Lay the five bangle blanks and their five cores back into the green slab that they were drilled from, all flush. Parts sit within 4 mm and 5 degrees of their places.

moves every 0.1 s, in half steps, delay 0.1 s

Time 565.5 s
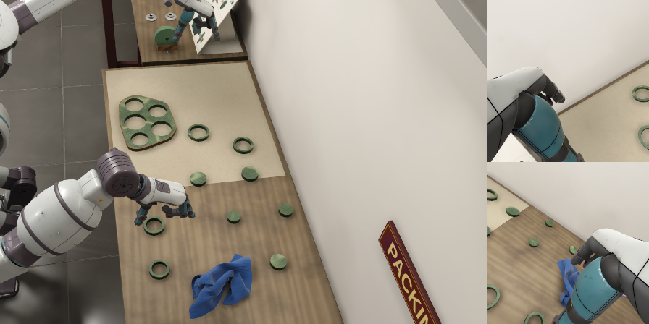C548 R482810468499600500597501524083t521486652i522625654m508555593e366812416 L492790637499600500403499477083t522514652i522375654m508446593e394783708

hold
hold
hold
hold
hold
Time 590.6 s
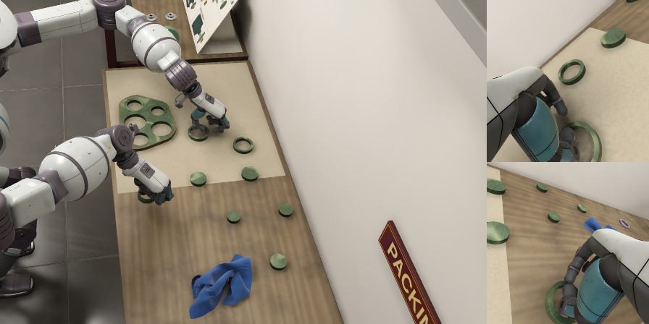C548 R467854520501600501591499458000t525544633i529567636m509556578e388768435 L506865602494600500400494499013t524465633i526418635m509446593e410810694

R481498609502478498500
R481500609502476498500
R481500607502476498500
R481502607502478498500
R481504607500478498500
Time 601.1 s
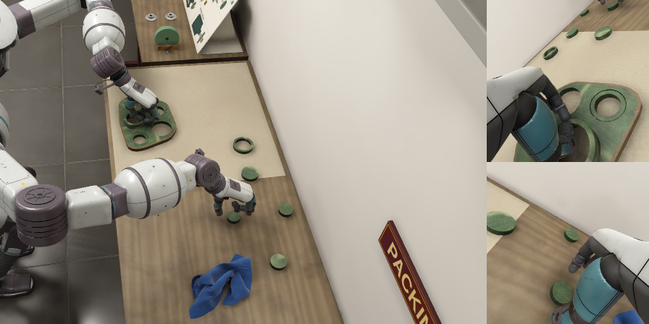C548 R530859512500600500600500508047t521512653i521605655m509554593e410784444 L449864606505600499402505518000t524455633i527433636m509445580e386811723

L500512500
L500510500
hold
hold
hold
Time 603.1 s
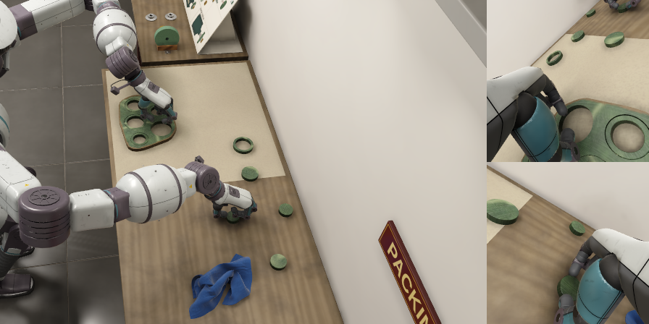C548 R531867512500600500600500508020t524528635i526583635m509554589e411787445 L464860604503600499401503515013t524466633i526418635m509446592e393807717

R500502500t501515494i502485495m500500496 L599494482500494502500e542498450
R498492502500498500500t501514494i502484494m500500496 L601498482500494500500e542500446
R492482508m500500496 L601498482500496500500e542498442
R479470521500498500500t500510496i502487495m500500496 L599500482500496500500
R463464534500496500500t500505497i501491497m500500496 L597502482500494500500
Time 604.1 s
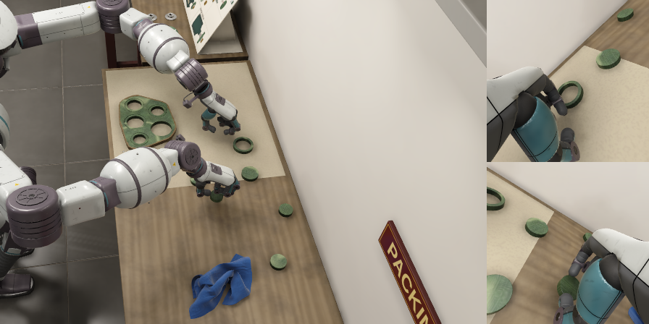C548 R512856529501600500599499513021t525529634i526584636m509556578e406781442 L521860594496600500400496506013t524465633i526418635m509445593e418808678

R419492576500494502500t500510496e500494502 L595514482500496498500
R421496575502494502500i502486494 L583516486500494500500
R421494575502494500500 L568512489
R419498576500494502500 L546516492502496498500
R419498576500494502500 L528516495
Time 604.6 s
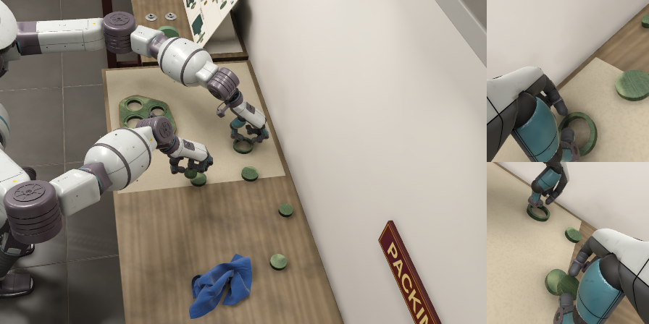C548 R492855547501600500598499518021t525529634i525584636m509556578e407779444 L542863590494600499400494503013t524465633i526418635m509445593e424811659

R421500575 L514510497
R421504575502496502500e523480531
R421506575500494502500e530484537
R421506573500494502500e532478545 L500500500500500500500
R421510573500494502500
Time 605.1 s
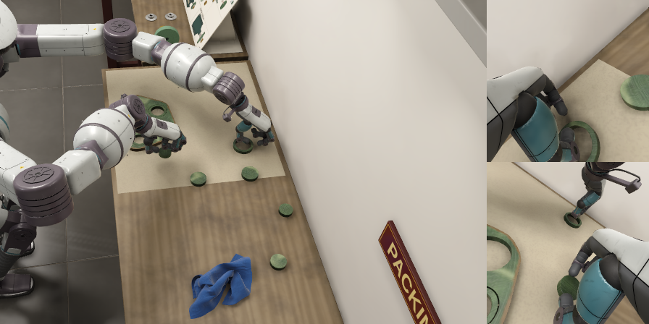C548 R470855567501600500598499522021t525529634i525584636m509556578e413773452 L545865590495600500400495501013t524465633i526418635m509445593e425812654

R423512571500494502500
R435514563500494500500
R448514550
R463516534502496502500
R477516519
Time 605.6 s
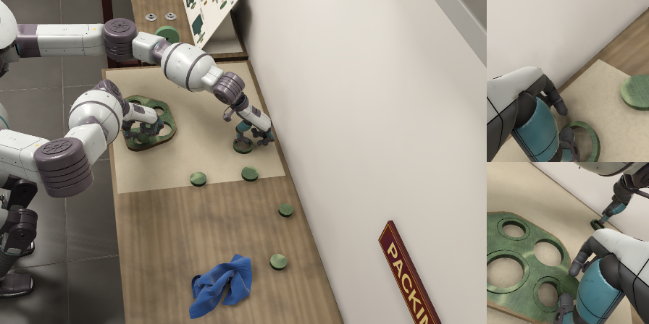C548 R451859585501600500596499527021t525529634i525584636m509556578e422765468 L545865590495600500400495501013t524465633i526418635m509445593e425812653

R490510508t499508496i502488495
Rt499505497i502492497
Rt498504497i501493497
hold
Rt499504498i501492497
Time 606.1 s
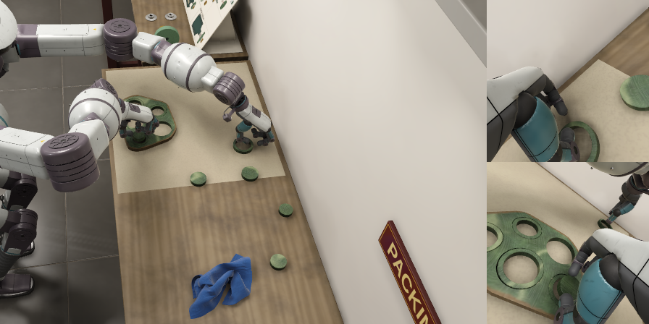C548 R447861588500600500596500528021t524529634i526584636m509556578e424765471 L545865590495600500400495501013t524465633i526418635m509445593e425812653

R502504502
R502508504
R502510506
R502510504
R500510500
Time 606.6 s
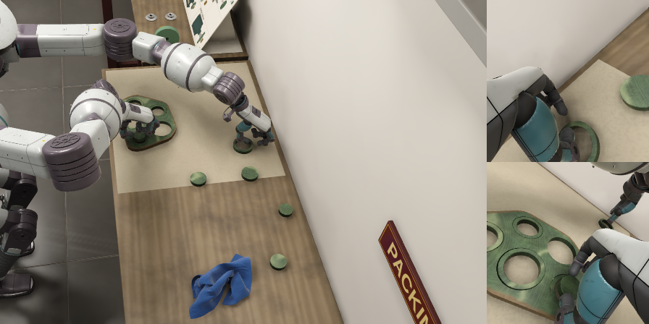C548 R448863589500600500596500528021t524529634i526584636m509556578e425766472 L545865590495600500400495501013t524465633i526418635m509445593e425812653

R500508498 L500500500
R500506500
hold
hold
R500500500
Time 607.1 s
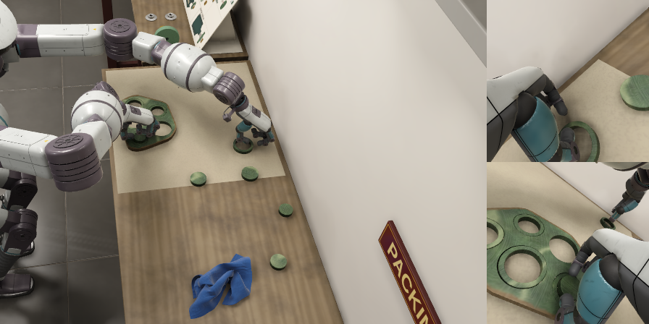C548 R448864588500600500596500528021t524529634i526584636m509556578e426767472 L545865590495600500400495501013t524465633i526418635m509445593e425812653

hold
Rt500502498i501495498
Rt500501500i500499500
R500498500t500499500i500501500
hold
Rt500498500i500502500
Rt500496499i499505499m500499505
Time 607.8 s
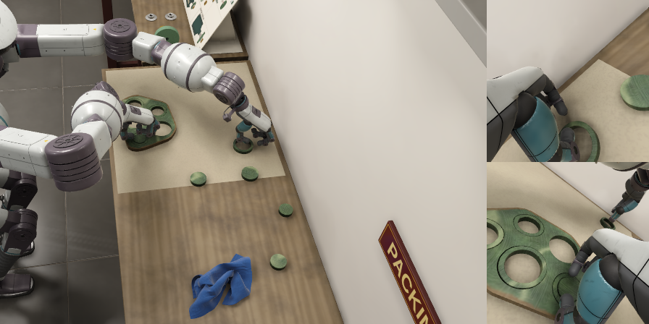C548 R448864588500600500596500528022t524528634i526585636m509556578e425767472 L545865590495600500400495501013t524465633i526418635m509445593e425812653

R500498500t500494502i499507499m500498509
R500496500t499492508i498509504m500499510
R504492498500502500500t497491513i498508509m500499509
R516484491500506500500t498491515i497510515m500500506e494500492
R531478481500512500500t501489512i498507514m500500504e489500484
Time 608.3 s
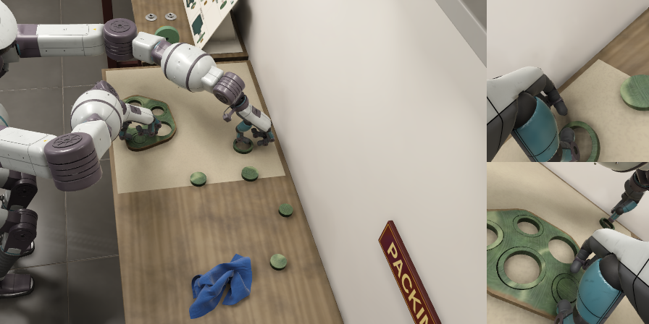C548 R448863588500600501596500527035t523519641i523595640m509554588e425766472 L545865590495600500400495501013t524465633i526418635m509445593e425812653

R551478468500516500500t502493507e485502479
R568480459500518500500t501497503i500504504
R582484452498520500500t501499501i500503501
R590486448498520500500t501500500
R592488446500520498500t499500500
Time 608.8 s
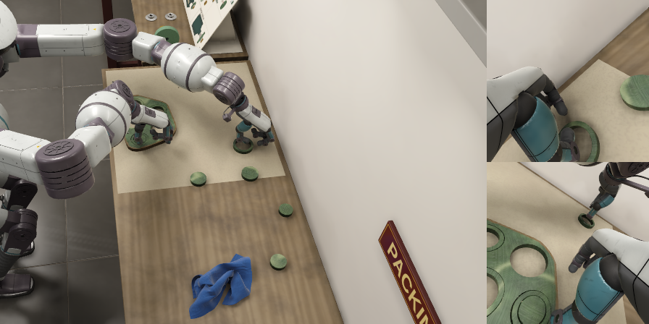C548 R466857578499600500599501511050t523510654i521606655m509554592e421767465 L545865590495600500400495501013t524465633i526418635m509445593e425812653

R594492444500522498500e495516484
R594494444500522498500t498500500
R594494446498520498500
R594494446498520498500
R592496446500520498500
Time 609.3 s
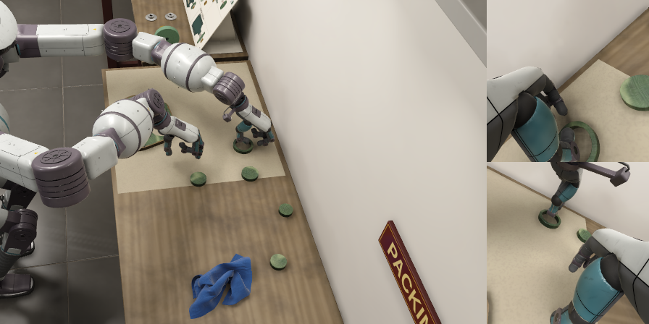C548 R489855565499600501600501493050t522510654i521606655m509554592e420770462 L545865590495600500400495501013t524465633i526418635m509445593e425812653

R592498446500522498500
R594498448498522498500e517510515
R596498448498520498500
R594500448500520498500
R594500448500520498500
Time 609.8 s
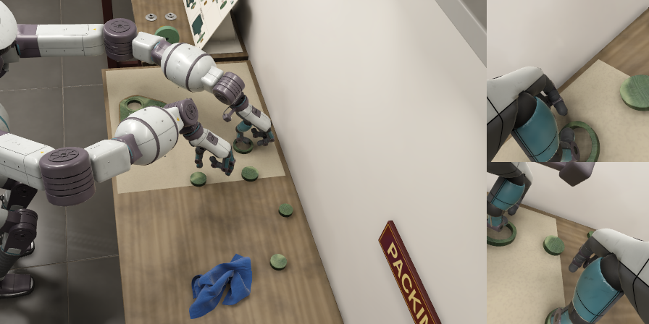C548 R515854550499600500596501473050t522510654i521606655m509554592e423772465 L545865590495600500400495501013t524465633i526418635m509445593e425812653

R594502448498520498500
R596502448498522498500
R596502450498522498500
R596504450498520496500
R596506450500520496500e536528546
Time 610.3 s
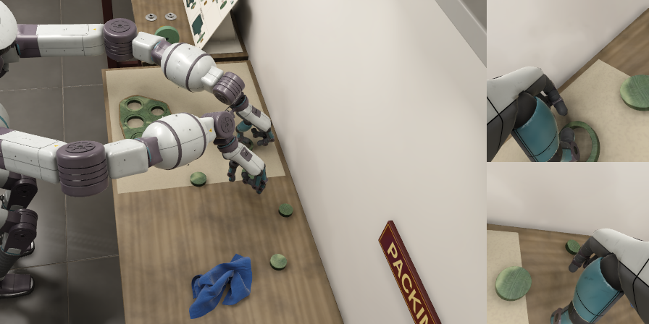C548 R542854536499600500589501455050t522510654i521606655m509554592e430775475 L545865590495600500400495501013t524465633i526418635m509445593e425812653

R596506452500522498500e540536556
R590508456498520498500
R579512467498518496500
R565512477498516496500e533540559
R546510488498514498500e526556539
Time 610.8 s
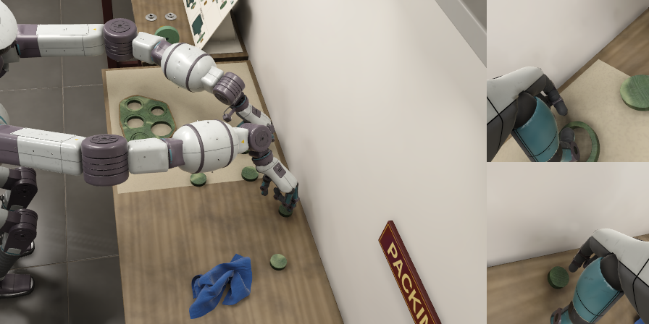C548 R566856524499600501579501439050t522510654i521606655m509554592e441784491 L546865590495600500400495501013t524465633i526418635m509445593e425812653

R528508495498510498500e519558519 Le500498500
R514506497e506532506
Re502512500
hold
hold
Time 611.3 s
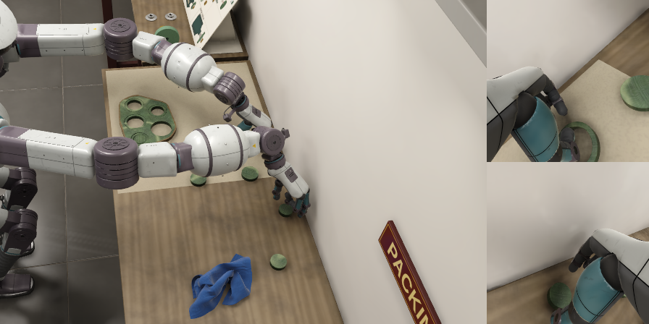C548 R573858522500600500574501433050t522510654i521606655m509554592e445794497 L545865590495600500400495501013t524465633i526418635m509445593e425812653

hold
R500502500 L500510500t500499500i500501500
L500520498t500496500i500504500
L500520498i500505500
L500512500t500496500i500505500
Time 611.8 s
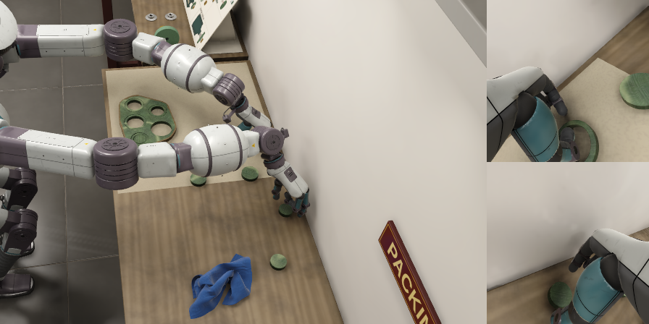C548 R573858522500600500574500433050t522510654i521606655m509554592e445794497 L545867590495600500400495501012t524464633i526419635m509445593e425813653

L500506500i501505500
Li501505500
L500500500t500499500i501505500
Lt500497500i500505500
Lt500496500i500505500
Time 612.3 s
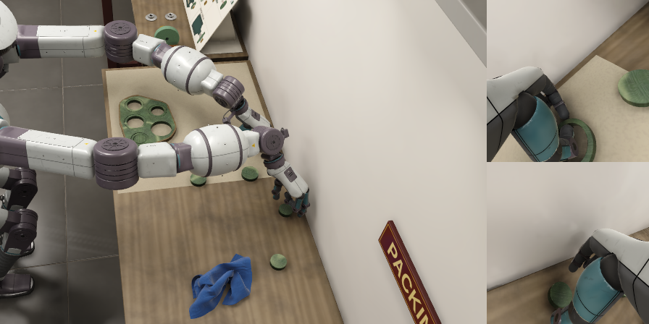C548 R573858522500600500574500433050t522510654i521606655m509554592e445794497 L545869590495600500400495501003t524460633i527427635m509445593e425814653

Lt500496500i500505500
Lt500496500i501505500
Lt500499500i500500499
Lt501495497i501505497m500500499
L500498500t502489494i502510494m500501496
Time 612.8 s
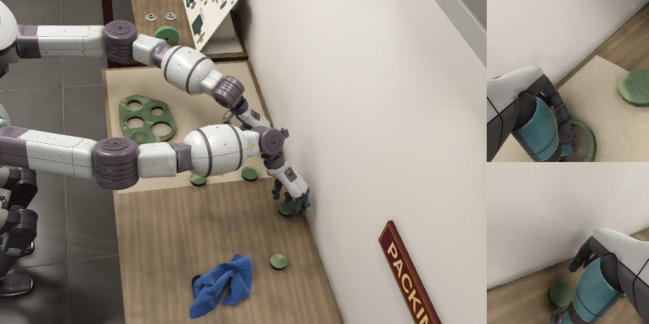C548 R573858522500600500574500433050t522510654i521606655m509554592e445794497 L545868590495600500400495501000t524457634i528432636m509445593e425814653

L498490500t502485492i503514491
L492478502500502498500m500500496
L476464505500504496500t502485493i503515492m500500496e492478540
L456456508500506498500m500500496e485472561
L430458513500506498500i503515491m500500496e478474583
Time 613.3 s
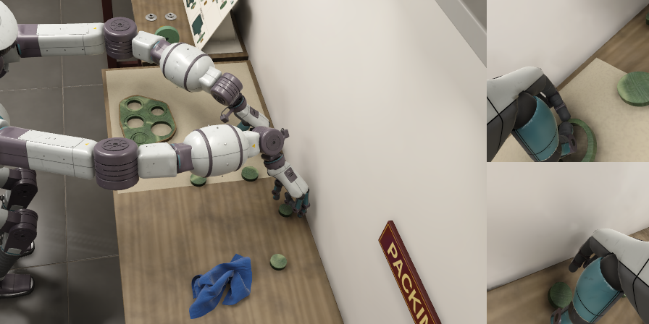C548 R573858522500600500574500433050t522510654i521606655m509554592e445794497 L543864590496600500400496503000t524455633i528433635m509446588e424812658

L409468516498506498500t502485492m500500496e470480601
L397474516498506498500e464484604
L393482517498506498500m500500496e462488596
L393488517498506500500e460492588
L393494519500508500500e459494580
